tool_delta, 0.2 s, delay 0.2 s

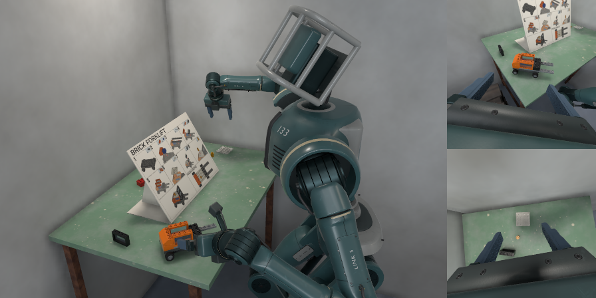R -27 596 1627, 13 90 42, 95 1 -31, 82. L -72 631 781, -48 49 73, 88 20 44, 110. Base. Camera 802, -1 43 90, 100 3 0

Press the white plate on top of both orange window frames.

R514497586491502518500 L500500500 B500500500
